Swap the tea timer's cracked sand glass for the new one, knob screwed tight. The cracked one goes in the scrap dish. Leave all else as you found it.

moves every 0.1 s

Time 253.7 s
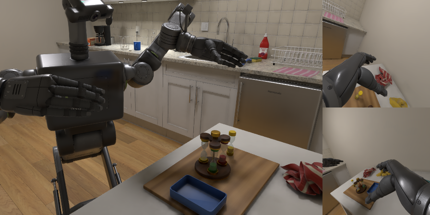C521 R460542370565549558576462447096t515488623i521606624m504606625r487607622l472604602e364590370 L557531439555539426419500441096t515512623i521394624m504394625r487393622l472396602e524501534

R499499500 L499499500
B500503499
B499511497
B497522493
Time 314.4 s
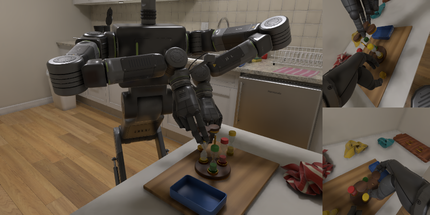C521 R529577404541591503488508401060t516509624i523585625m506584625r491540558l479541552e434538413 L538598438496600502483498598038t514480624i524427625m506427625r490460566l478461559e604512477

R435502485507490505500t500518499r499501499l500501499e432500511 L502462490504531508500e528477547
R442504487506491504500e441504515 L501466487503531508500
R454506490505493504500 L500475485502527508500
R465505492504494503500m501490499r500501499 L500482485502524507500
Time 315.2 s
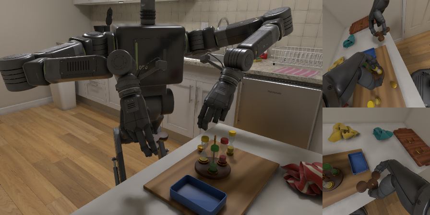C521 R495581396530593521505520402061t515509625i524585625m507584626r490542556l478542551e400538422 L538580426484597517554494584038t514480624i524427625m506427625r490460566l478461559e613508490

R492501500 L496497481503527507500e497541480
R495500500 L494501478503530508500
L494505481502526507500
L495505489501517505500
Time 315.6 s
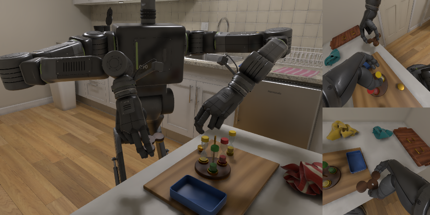C521 R492581395529593522506521402061t515509625i524585625m507584626r490542556l478542551e398537423 L537580418482594528582498557038t514480624i524427625m506427625r490460566l478461559e609523480

L498504496500509503500
hold
L500501501
hold
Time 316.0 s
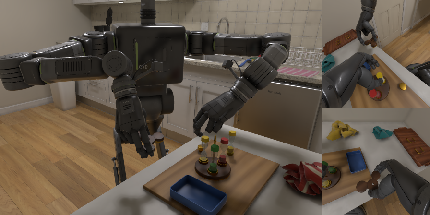C521 R492581395529593522506521402061t515509625i524585625m507584626r490542556l478542551e398537423 L536581417482594529586501551038t514480624i524427625m506427625r490460566l478461559e607526477

hold
hold
hold
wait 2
L501498502
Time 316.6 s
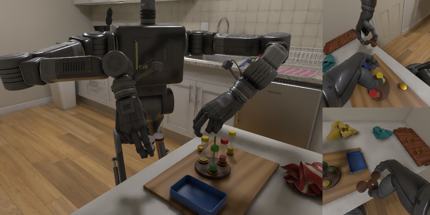C521 R492581395529593522506521402061t515509625i524585625m507584626r490542556l478542551e398537423 L536582416482594529586500551038t514480624i524427625m506427625r490460566l478461559e607526477

R501498502
hold
hold
hold
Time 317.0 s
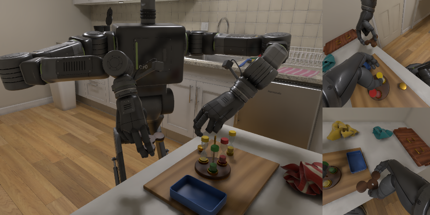C521 R493581395529593522506521402061t515509625i524585625m507584626r490542556l478542551e399537423 L536581417482594529586500551038t514480624i524427625m506427625r490460566l478461559e607526478

L500509501m500499500
L500518501500500499500t501495500i500503500m500501500r500500499
L500520502t501499500i500502500r501500500
L500515501t501496500i500502500m500502500r500500499
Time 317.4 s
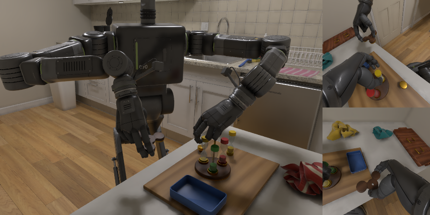C521 R493581395529593522506521402061t515509625i524585625m507584626r490542556l478542551e399537423 L536588417483594529586500551034t515478624i524429625m506428625r490460566l478461559e607529477

L500508501500500500500t501490498i499505499m500505499r500500498l501499498
Lt500500501i500499500m500500501r499500500l501500500
Li500498500m500499501r500500501l500500501
Lt499506501
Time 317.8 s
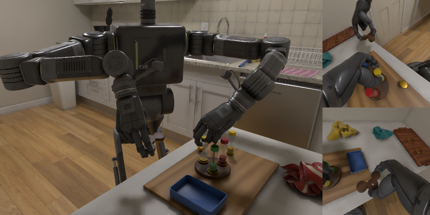C521 R493581395529593522506521402061t515509625i524585625m507584626r490542556l478542551e399537423 L536590417483594530586500551031t515475624i523430625m506429625r490460565l479461559e607530477

hold
Lt500494500i500504500m500505500
Lt500494500
Lt500494500i500504500m500506500
Lt500495500i500504500m500506500
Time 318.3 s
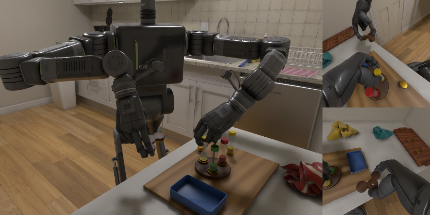C521 R493581395529593522506521402061t515509625i524585625m507584626r490542556l478542551e399537423 L536589417483594530586500551025t515472625i523432625m506433626r490460566l478461560e607530477

Lt500496500i500504500m500506500
Lt500501500i500504500m500501500
Li500505500m500500499
Lt500500499i500505500
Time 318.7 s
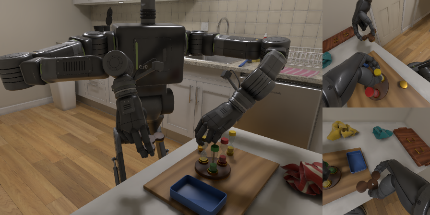C521 R493581395529593522506521402061t515509625i524585625m507584626r490542556l478542551e399537423 L536589417483594530586500551020t515472625i524437625m506436626r490460566l478461560e607530477

Lt500497499i500500499m500502499
Lt501492498i500501499m500504499r500500499l500500499
Lt501491498r500500497l501500497
Lt501491498i499503499m500504499
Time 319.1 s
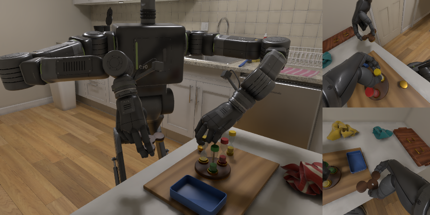C521 R493581395529593522506521402061t515509625i524585625m507584626r490542556l478542551e399537423 L536589417483594530586500551018t515470624i524438625m506437625r490460565l479461558e607530477

L499495501i499504499m500505498r500500497l501499497
L499489501t500491498r500500497e499492498
L497483499497500498500r500500497l500500498
L491482497492499495500r500500497l500500498
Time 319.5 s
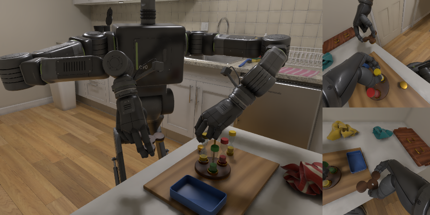C521 R493581395529593522506521402061t515509625i524585625m507584626r490542556l478542551e399538422 L536586416484595528586499551017t515470624i524438625m506438625r490460561l479460555e607527477

L483485491486497491500t501491498l500500498
L475491482481496487500r500499497l500499498
L471496473478496485500e475467479
R499500500 L472501467477496485500t501490497i499505499m500506498l500499498e466466475
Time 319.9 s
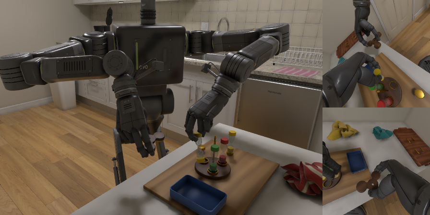C521 R493581395529593522506521402061t515509625i524585625m507584626r490542556l478542551e399537422 L528582408500600504583497555017t515470624i524438625m506438625r490459558l479459553e601516472

L477504462477496485500t501488497r499499499
L483506460477496485500t501487496i499506498m499507497l500499499
L490508461478496486500r500499499
L495510464479496487500r500499499
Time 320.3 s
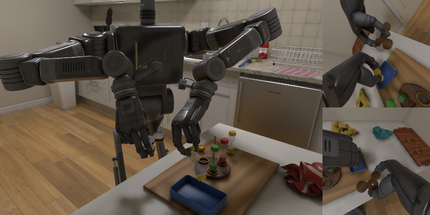C521 R492581395529593522506521402061t515509625i524585625m507584626r490542556l478542551e399538423 L521584392520595478580497560016t515469624i524439625m506438625r490458557l478458551e586507462

L498511472482497490500t501488497r500499499
L501509483488498493500
L502506493493498496500
L501503499496499498500t500492498i499504499m500504499
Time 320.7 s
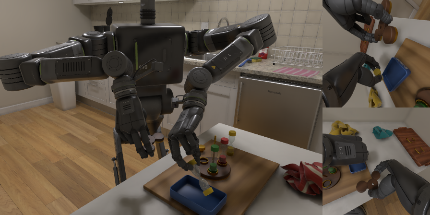C521 R493581395529593522506521402061t515509625i524585625m507584626r490542556l478542551e399537423 L521588381534585459577499563016t515470624i524439625m506438625r490457556l478458551e582513458

L501501501
L501500501t500491498
hold
Rt502518498m500489498r500501499
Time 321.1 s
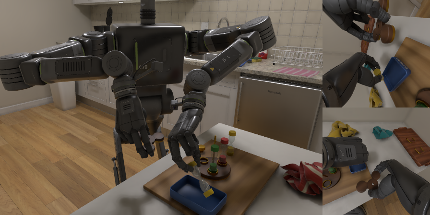C521 R492581395529593522506521402061t515509625i524585625m507584626r490542556l478542551e399537423 L521589381534584458577500563017t515470624i523438625m506438625r490457556l478458551e582514457

hold
L501500501
L501505502
L501512502499500500500
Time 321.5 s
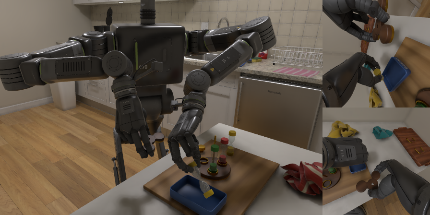C521 R492581395529593522506521402061t516509624i524585625m507584626r490543556l478542551e399537423 L521590381534584458577500563017t515470624i523438625m506438625r490457556l478458551e582515457

L501519502
L501522501
L500522502
L499520503
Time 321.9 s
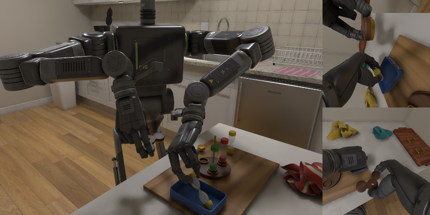C521 R492581395529593522506521402061t516509624i524585625m507584626r490543556l478542551e399538423 L521599381534584458577500563017t515470624i523438625m506438625r490457556l478458551e582522456

L499519504e498515498
L499519504e497513498
Rt500518499 L499516503
L500511502
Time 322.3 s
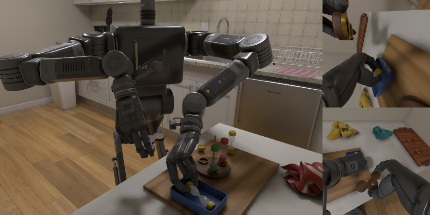C521 R492581395529593522506521402061t516509624i524585625m507584626r490543556l478542551e399538423 L520607382534584457578500563017t514470625i523438625m506439625r490457556l478458551e581528456

L501506502
hold
L501499501
Lt501489497i499506498
Lt501491497i500505498
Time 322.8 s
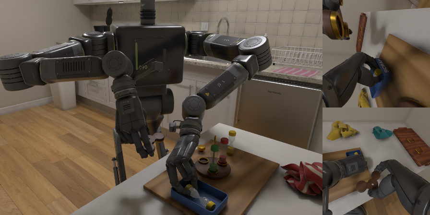C521 R492581395529593522506521402061t516509625i524585625m507584626r490543556l478542551e399538423 L520608383534584457577500563017t514470625i523438625m506439625r490457556l478458551e581529456

Lt501495499i500503499m500502499
Lt500500501i499500500m500501500
Lt500501500i499499500m500499500
Li500498500m500498500
